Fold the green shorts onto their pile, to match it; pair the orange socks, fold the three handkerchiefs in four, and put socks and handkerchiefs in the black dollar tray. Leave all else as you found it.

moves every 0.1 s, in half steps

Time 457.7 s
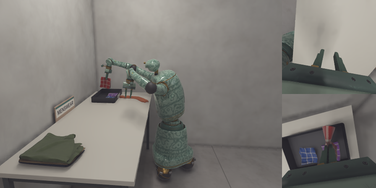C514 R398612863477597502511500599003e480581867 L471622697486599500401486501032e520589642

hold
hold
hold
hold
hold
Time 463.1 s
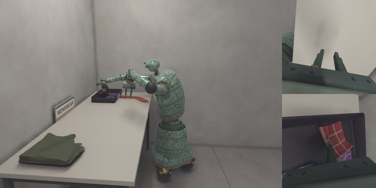C514 R395656846494583556509445583003e467602839 L471622697486599500401486501032e520589642

R501504493
R500500496
R502498499502500499500
hold
hold
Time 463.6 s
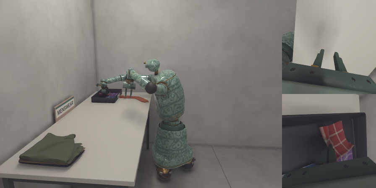C514 R395656845494582557509444582003e467603837 L471622697486599500401486501032e520589642

hold
R500498500500500500510
hold
R500496500
R501496502499500503505
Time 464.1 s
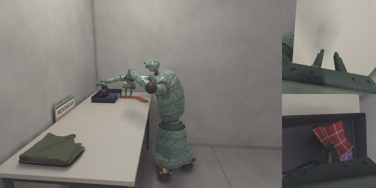C514 R395656845494582557508444582013e467603836 L471622697486599500401486501032e520589642

R503496501
R503496501
R500496500
hold
hold
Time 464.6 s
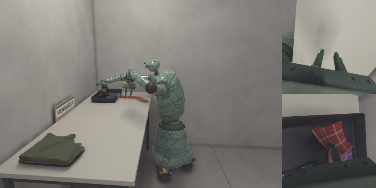C514 R395656845493582556509444583018e467602838 L471622697486599500401486501032e520589642

hold
R500498496
R500498491497500499500
R502496484494500501500
R501492478489500500500
R499488474487500501500
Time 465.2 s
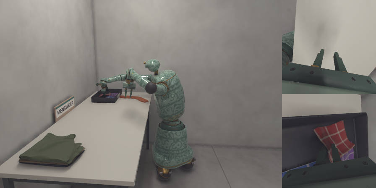C514 R395655842493585553509448585018e467602837 L471622697486599500401486501032e520589642

R498486472485500500503
R497480475481500502500
R499474478480500505500
R500468485478500505500
R501464488478500505506
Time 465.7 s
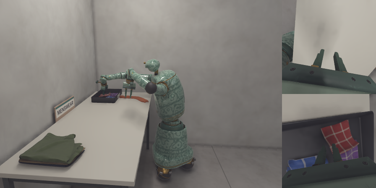C514 R394649836491592538510463592021e468597839 L471622697486599500401486501032e520589642

R504464494482500504500
R505464496484500503503
R507464497486498502500
R508462499486500502504
R511462500486500504500
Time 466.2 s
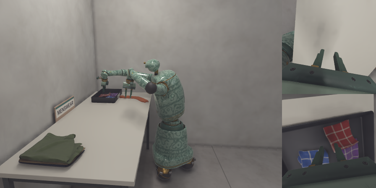C514 R395640834488596524510477597034e470592847 L471622697486599500401486501032e520589642

R511464500486500504503
R513466499490500502500
R513464499492500501503
R514464498492500501500
R517466499492500501500
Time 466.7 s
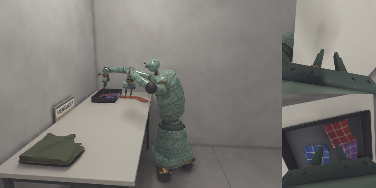C514 R398631834485598515511487599040e473586854 L471622697486599500401486501032e520589642

R520468500494500501500
R519470498494500501504
R517472499495500502500
R513478501496500502500
R509484500496500500500
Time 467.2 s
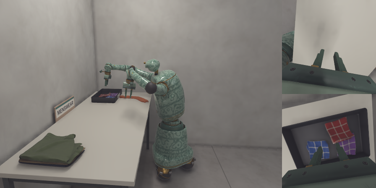C514 R403623834484598510511492599044e476583860 L471622697486599500401486501032e520589642

R506492499
R504496500
hold
hold
hold
R506500499500498500500
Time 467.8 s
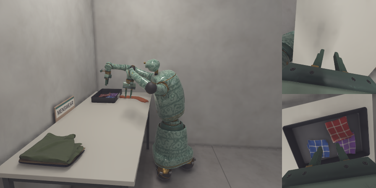C514 R403622834484598509511493599044e477582860 L471622697486599500401486501032e520589642

R513500499
R523498498499496498500
R534498498498492496503
R548498498498488496500
R559498500498486495500
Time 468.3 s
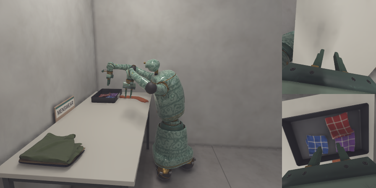C514 R410622833485599507505493600047e480582867 L471622697486599500401486501032e520589642

R570500499497484493500
R575500497497482493505
R582498496497480493500
R583498495496478491500
R583500495495478489500
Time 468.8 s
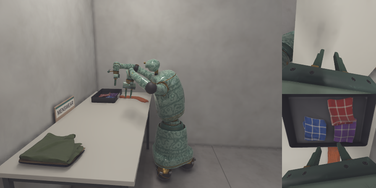C514 R430622833490599503487496599052e489582880 L471622697486599500401486501032e520589642

R581500494495478489504
R578500493498478490500
R576498494499476492500
R572502494501474493500
R572508494503472492503
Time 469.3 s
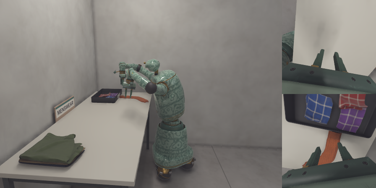C514 R450623832496600500466499594056e496583888 L471622697486599500401486501032e520589642

R570512495503472492500
R568516496503470492500
R566522495504470494500
R565526493504470494504
R563530494504470494500
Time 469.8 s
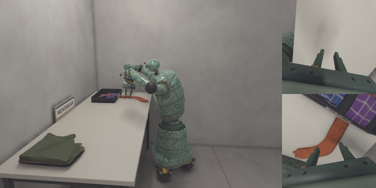C514 R468628831501600504442498582063e500585892 L471622697486599500401486501032e520589642

R561534494503472492500
R557536494503472492500
R554536493504472494500
R546532495502476495500
R540528495502480495503
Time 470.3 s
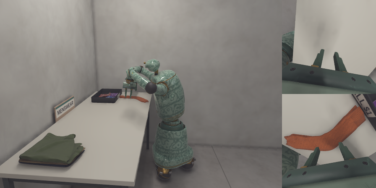C514 R482638829505600508424499564063e501588894 L471622697486599500401486501032e520589642

R529524496503484497500
R523520496501488497500
R516512497499492498500
R511506500500494500500
hold
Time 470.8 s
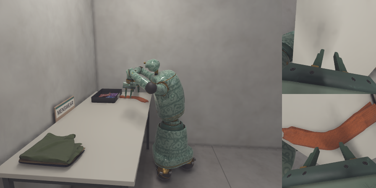C514 R487643829506599510417500556066e500590894 L471622697486599500401486501032e520589642

hold
hold
R501506502
R502512504
R502524505501500497500
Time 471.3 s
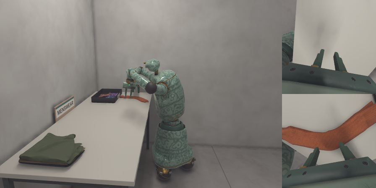C514 R487645829506599510417500556066e500591894 L471622697486599500401486501032e520589642

R501532508
R500538511502500499500
R503540512
R502538510502502499500
R502536510
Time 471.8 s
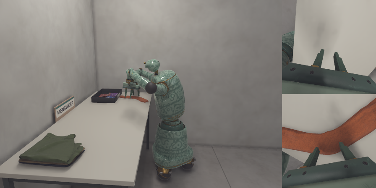C514 R487655832508599512417500556066e500596896 L471622697486599500401486501032e520589642

R501526506
R502516504
R501506502
R501502502
hold
hold
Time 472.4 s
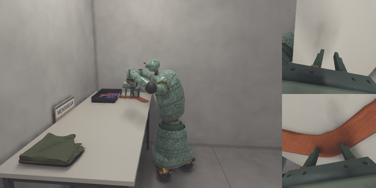C514 R487658832508599512418500557066e501598896 L471622697486599500401486501032e520589642

hold
R502502499
R503504501
R503506501
R501506502
R501506502
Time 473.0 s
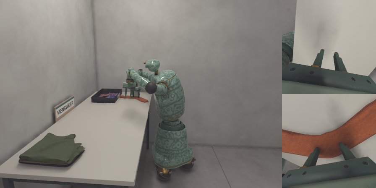C514 R488660833508599512418500557066e501599897 L471622697486599500401486501032e520589642

R501506502
R503506501
R503506501
R503506501
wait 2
R503506501501500497493
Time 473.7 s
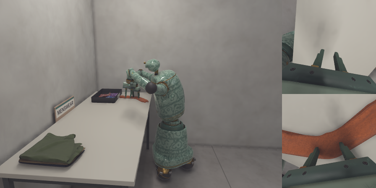C514 R488660833507599511417500556066e501599897 L471622697486599500401486501032e520589642

hold
hold
R503504501
R503504501499500498495
R503506501
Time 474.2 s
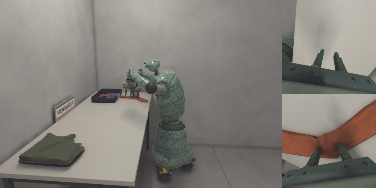C514 R488660833508599512417500556054e501599897 L471622697486599500401486501032e520589642

hold
hold
R503506501500500500494
hold
hold
hold
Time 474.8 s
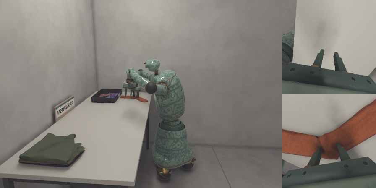C514 R488661833507599512417500556049e501599897 L471622697486599500401486501032e520589642

R503506501499500498494
hold
hold
hold
R501506502501500497494
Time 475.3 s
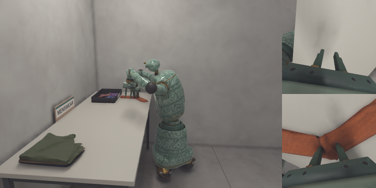C514 R488661833508599511417500556037e501599897 L471622697486599500401486501032e520589642

hold
hold
R503506501500500500500
R503506501500500500495
hold
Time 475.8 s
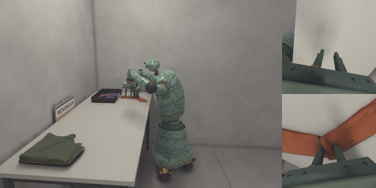C514 R488660833508599512417500556032e501599897 L471622697486599500401486501032e520589642

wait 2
R503504501499500498493
hold
R500506500
hold
R501506502502500499495
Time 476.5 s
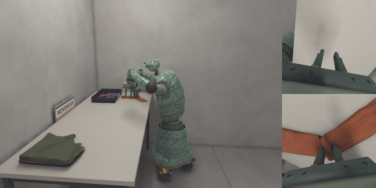C514 R488660833508599511417500556026e501599897 L471622697486599500401486501032e520589642

hold
R503506501500500500500
hold
R503506501500500500494
hold
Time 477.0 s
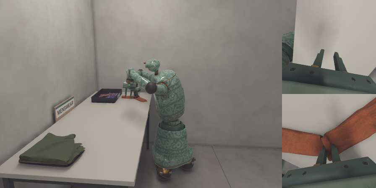C514 R488661833508599512417500556016e501599897 L471622697486599500401486501032e520589642

hold
hold
R503506501499500498494
hold
hold
hold
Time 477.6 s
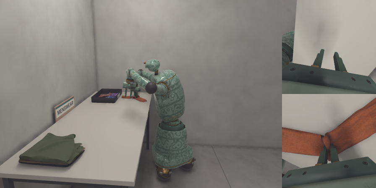C514 R488660833508599511417500556011e501599897 L471622697486599500401486501032e520589642

R501506502502500499497
R501506502502500499497
hold
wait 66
R500500500
R500498500
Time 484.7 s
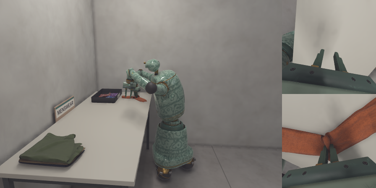C514 R488660833508599512417500556008e501599896 L471622697486599500401486501032e520589642

R500492500
R500482500
R497470499
R495464498498500501500
R494460496498498501500
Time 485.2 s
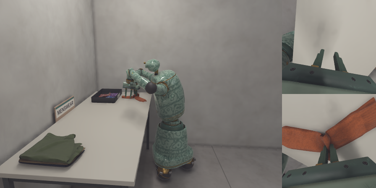C514 R487654832508599511417500556008e501597896 L471622697486599500401486501032e520589642

R494458496
R494458496502496499500
R495458498504496498500
R492458497502496499500
R492460497501496497500
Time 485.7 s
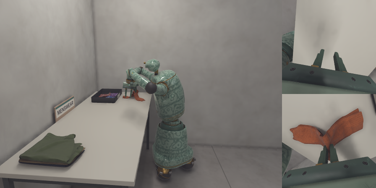C514 R485643832508599513415500553008e501591895 L471622697486599500401486501032e520589642

R490462498502496499500
R490464498502496499500
R492468497502496499500
R495474498502496499500
R497484497
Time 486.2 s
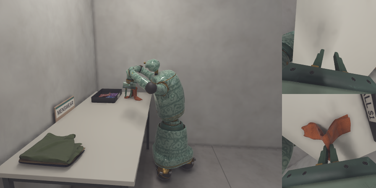C514 R483635831509599514414500550008e500586892 L471622697486599500401486501032e520589642

R497490499
hold
hold
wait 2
R502496499502498499500
R502492499
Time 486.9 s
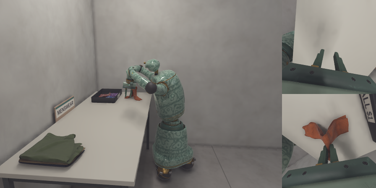C514 R482633831509598515413500550008e499585892 L471622697486599500401486501032e520589642

R499486498502498499500
R497480497502496499500
R496474495502496499500
R495468494504494498500
R493462494505494498500
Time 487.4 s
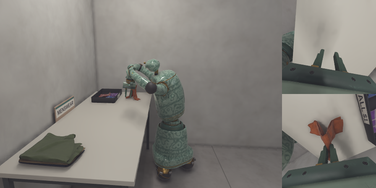C514 R481627830510598518411500546008e498581889 L471622697486599500401486501032e520589642

R490456493505492498500
R487452491505490498500
R484448490506490499500
R482448490508490499500
R480450489507488497500
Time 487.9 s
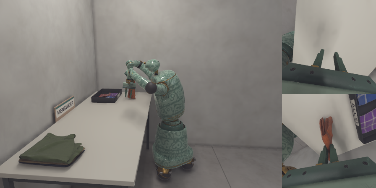C514 R477614827510596524408500539008e497571882 L471622697486599500401486501032e520589642

R477454488507488497500
R475460489508486499500
R474464490508482499500
R471466489506478499500
R467468486507474501500
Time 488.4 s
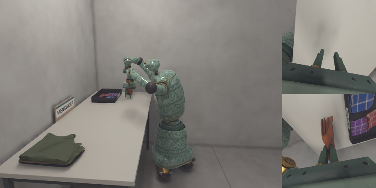C514 R470604824508594532403500523008e498560872 L471622697486599500401486501032e520589642

R465470485505472502500
R463472486505472502500
R459472488505474502500
R457474487506474499500
R456476485506472499500
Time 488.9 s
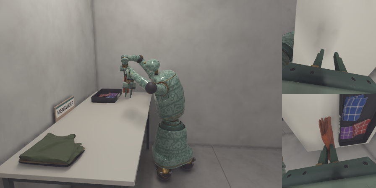C514 R459597820500593537400500499008e498553862 L471622697486599500401486501032e520589642

R454480486505472502500
R455482487505474502500
R453486488505474502500
R452490486505472502500
R451496485504472500500
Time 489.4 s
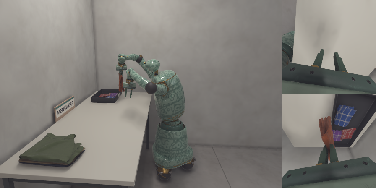C514 R446594816489591540403500474008e496551852 L471622697486599500401486501032e520589642

R452498486504472500500
R450498487503472503500
R450498487502474504500
R450498485502474504500
R450498485502472504500
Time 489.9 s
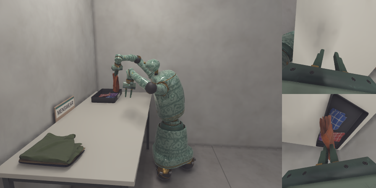C514 R432594812479590538412500452008e492553846 L471622697486599500401486501032e520589642

R448500486501472502500
R448500486501472502500
R446500487502472504500
R445500485502472504500
R445500485502474504500
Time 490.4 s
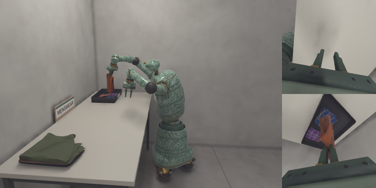C514 R418594808469589533427500431008e487557841 L471622697486599500401486501032e520589642

R443500486501472502500
R443502486501472502500
R441502487502472504500
R444502488503474503500
R447502489503476503500
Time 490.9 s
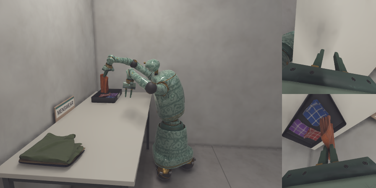C514 R402595805461588525446500416008e481563834 L471622697486599500401486501032e520589642

R451502489502478504500
R456502491501480502500
R462502493501482502500
R468502492501486502500
R473500494501488502500
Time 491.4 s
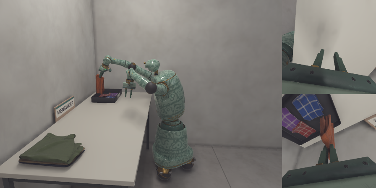C514 R392596802456588519461500408008e477570824 L471622697486599500401486501032e520589642

R480498496501490502500
R488498497501494502500
R493498499
R497498499501498502500
R500498500
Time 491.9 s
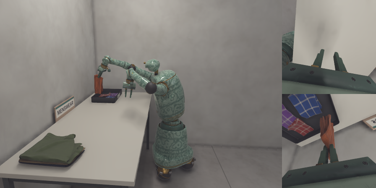C514 R389596802455588517465500406008e476574819 L471622697486599500401486501032e520589642

hold
hold
hold
hold
hold
hold
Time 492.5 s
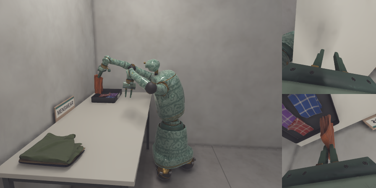C514 R389596802455587517465500406008e476573819 L471622697486599500401486501032e520589642

hold
hold
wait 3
R502500499
R501502497
R501506497498500501500
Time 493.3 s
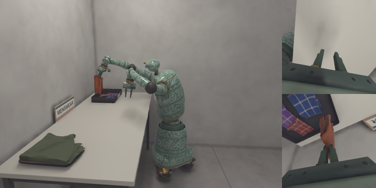C514 R389597801455587517465500406008e476573820 L471622697486599500401486501032e520589642

R500510496
R499512494498500501500
R499518492498500501500
R499522492496500502500
R499526492
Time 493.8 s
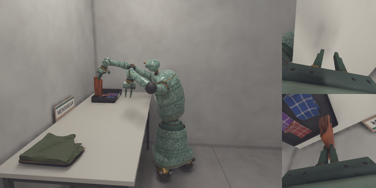C514 R388602800454587516464498407008e475574823 L471622697486599500401486501032e520589642

R499530492496500502500
R499534492494500501500
R500536496492500501500
R500538496492500501500
R499538498490500502500
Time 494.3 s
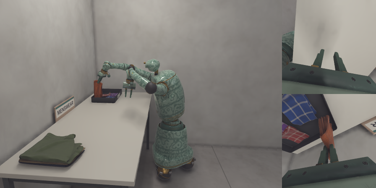C514 R388612798453588511464492407008e474576830 L471622697486599500401486501032e520589642

R499538498490500502500
R500536500490498502500
R500534500490498502500
R501532506489500500500
R502532514487500501500
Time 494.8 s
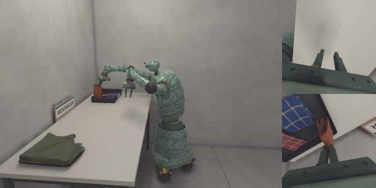C514 R387621799452587503464483408008e472580839 L471622697486599500401486501032e520589642

R501530522488500503500
R502528528490498502500
R502526528490498502500
R503526527490500502500
R503528527492500501500
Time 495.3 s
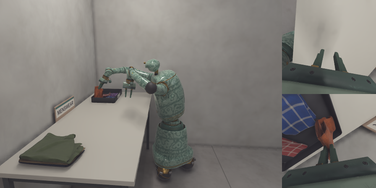C514 R387629806449586495465474410008e473585852 L471622697486599500401486501032e520589642

R503526527494500501500
R503526527494500501500
R503524527494500501500
R503524527494500501500
R502524528495500502500
